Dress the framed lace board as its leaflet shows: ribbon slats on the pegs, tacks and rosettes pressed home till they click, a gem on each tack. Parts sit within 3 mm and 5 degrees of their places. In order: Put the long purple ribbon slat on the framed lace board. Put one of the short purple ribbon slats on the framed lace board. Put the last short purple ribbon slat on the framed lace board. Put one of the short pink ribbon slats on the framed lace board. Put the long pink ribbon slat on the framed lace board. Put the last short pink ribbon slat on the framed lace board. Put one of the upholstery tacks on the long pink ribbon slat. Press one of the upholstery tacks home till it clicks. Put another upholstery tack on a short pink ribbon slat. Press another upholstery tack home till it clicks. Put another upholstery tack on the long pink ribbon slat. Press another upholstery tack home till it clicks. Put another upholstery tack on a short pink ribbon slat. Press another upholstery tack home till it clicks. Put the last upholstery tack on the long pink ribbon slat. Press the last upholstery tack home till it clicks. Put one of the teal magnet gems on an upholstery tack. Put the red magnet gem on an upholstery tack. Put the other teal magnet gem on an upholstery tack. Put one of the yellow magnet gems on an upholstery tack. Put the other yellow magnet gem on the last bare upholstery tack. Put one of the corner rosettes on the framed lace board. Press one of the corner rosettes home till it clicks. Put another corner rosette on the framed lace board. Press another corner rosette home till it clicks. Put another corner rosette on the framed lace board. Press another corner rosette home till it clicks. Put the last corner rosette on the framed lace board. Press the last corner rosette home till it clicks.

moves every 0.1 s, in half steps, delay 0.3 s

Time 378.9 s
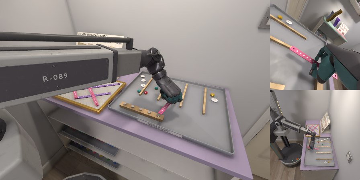C536 R540600360502600497579497439000t518535604i519559604m507533575r492529569l482531561e499545359

R482500526499462503500
R482500526500460500500
R479500525500460500500
R477500525501462502500
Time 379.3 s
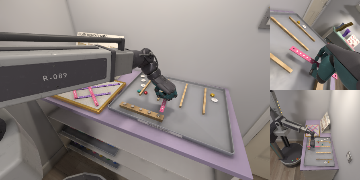C536 R536600366501600497593498463000t518535604i519559604m507533575r492529569l482531561e492545357

R479500525501462502500
R481500524500462500500
R481502524500460500500
R479502525499460503500
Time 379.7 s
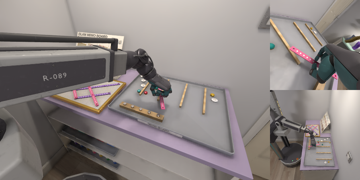C536 R531600371502600497600498491000t518535604i519559604m507533575r492529569l482531561e487545354

R478500523499462503500
R478500523501462502500
R478500523501462502500
R480500520499462503500
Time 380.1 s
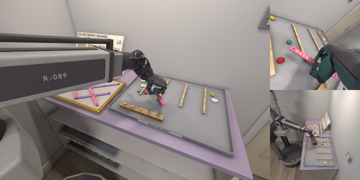C536 R527600376502600496598499520000t518535604i519559604m507533575r492529569l482531561e483544351

R480500520499460503500
R478502521501460502500
R478502521501462502500
R477500519499462503500
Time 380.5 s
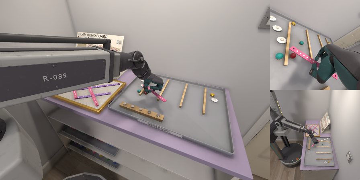C536 R522600380502600495589500546000t518535604i519559604m507533575r492529569l482531561e482544349

R477500519499462503500
R477500519499460503500
R475500520499460503500
R475500520499460504500
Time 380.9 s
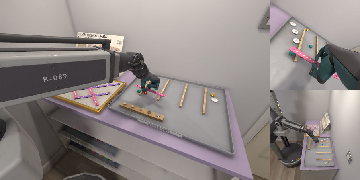C536 R517600384503600495573501569000t518535604i519559604m507533575r492529569l482531561e481544347

R475502520499462504500
R475502520499462503500
R473500520499460503500t501501499
R473500518499460504500
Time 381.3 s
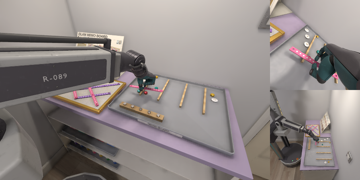C536 R512600388503600495550503586000t518535604i519559604m507533575r492529569l482531561e482543347

R473500518499460504500
R473500518499462503500t500503498i500496498
R472500516497462503500
R470500517498460505500
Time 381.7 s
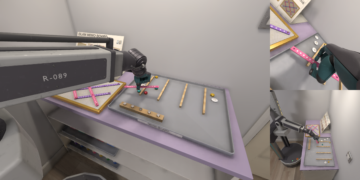C536 R506600392504600495524504597000t519535604i519559604m507533575r492529569l482531561e484543349

R470500517498460505500
R472500516499462503500
R472500516499462503500
R470502517498462505500
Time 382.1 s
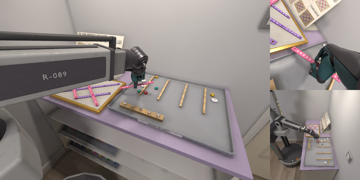C536 R499600395504600494496506600000t519535604i519559604m507533575r492529569l482531561e486543352

R469502515498462505500
R467500516497462503500
R467500516497460503500
R471500515499464503500
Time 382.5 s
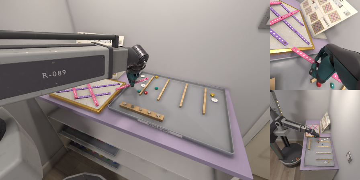C536 R493600398504600493469507595000t519535604i519559604m507533575r492529569l482531561e487543357

R482500509499478503500
R494500502499492503500
hold
hold
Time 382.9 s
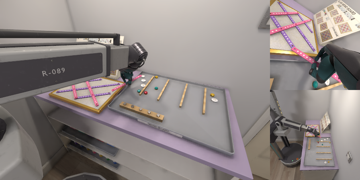C536 R486600401504600493445508583000t519535604i519559604m507533575r492529569l482531561e488543364

R487500507499484503500
R474500511499468503500
R467500516499462503500
R467500514499462503500
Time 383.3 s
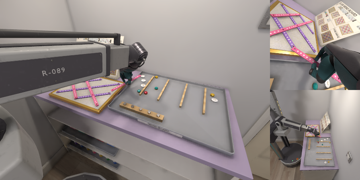C536 R486600401503600493443508582000t519535604i519559604m507533575r492529569l482531561e488543365

R467500514497462503500
R469500513497460503500
R469500513497460503500
R468500511497462503500
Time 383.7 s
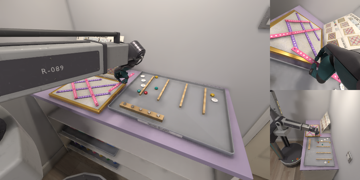C536 R479600404504600493423508563000t519535604i519559604m507533575r492529569l482531561e487543372

R466500512497462503500
R468500511498462505500
R468500511498462505500t499503498
R467500510497462503500
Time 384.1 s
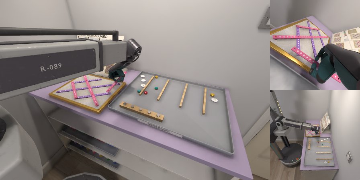C536 R472600406505600492408507539000t519535604i519559604m507533575r492529569l482531561e484543381

R467500510497462503500
R467500510497462503500
R469500509497462503500
R469500509498462505500
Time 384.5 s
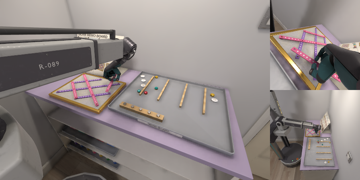C536 R464600408505599491401506512000t518535604i519559604m507533575r492529569l482531561e480544391

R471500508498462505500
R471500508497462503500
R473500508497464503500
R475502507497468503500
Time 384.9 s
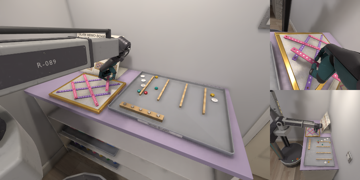C536 R458600410505599491401503484000t518535604i519559604m507533575r492529569l482531561e473545400

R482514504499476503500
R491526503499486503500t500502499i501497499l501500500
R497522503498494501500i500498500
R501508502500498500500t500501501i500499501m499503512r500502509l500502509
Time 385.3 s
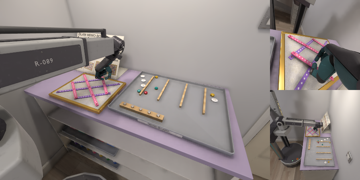C536 R452601412505599490408501460000t518537603i519556602m507533575r492529569l482531561e466546407

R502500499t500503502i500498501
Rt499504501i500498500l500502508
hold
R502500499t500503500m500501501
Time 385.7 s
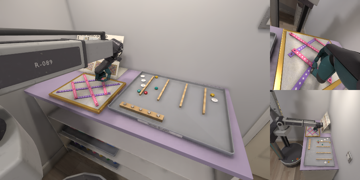C536 R451604412505599490410500456000t518539603i520554602m506534581r492530573l482531565e464549410

Rt500498500i499503501
R502494499505506502500t500494499i499506501
R501490497510512503500t500491501i499509502
R500488494512514504500t500489500i498511501
R498490494512514504500i499508501
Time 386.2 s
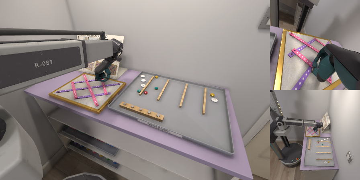C536 R451604412505599490410500456000t517541605i519554603m506536587r492531578l482532570e464549409

R499498496508512506500
R502510499506508504500
hold
R502504499
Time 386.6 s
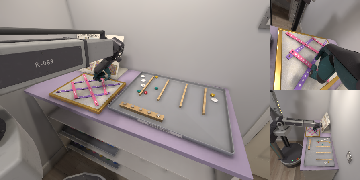C536 R450602411502600497407501464006t517530604i518566605m506537587r492531578l482532570e465547403

hold
hold
hold
hold
hold
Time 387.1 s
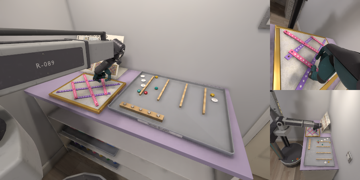C536 R450603411500600500405500468008t517529604i518567605m506537587r492531578l482532570e466548401

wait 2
R502512499
R502526499
R503532501
R503528501
R501522502
R500516500
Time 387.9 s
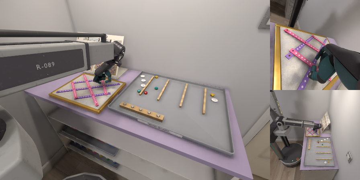C536 R450607411500600500405500467008t517529604i518567605m506537587r492531578l482532570e466550401

R502512499
R502508499
hold
hold
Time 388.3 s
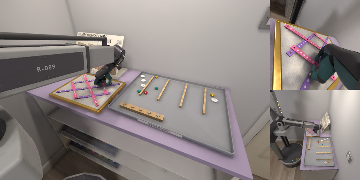C536 R450611411500600500405500467008t517529604i518567605m506537587r492531578l482532570e466554402

Rt500502500i500499500
Rt500505500i500496500
hold
Ri500495500
Ri501495499
Rt500501500i501495499
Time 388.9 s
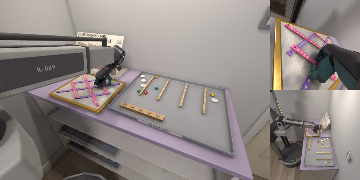C536 R450612411500600500405500467004t517532604i518565605m506537587r492531578l482532570e466555401

Rt500497500i500499500
Rt500500499i500498499m500499498r500500498l500500499
Rt500501498i500498498m500498496r500499496l501499496
Rt501503499i501496498m500498496
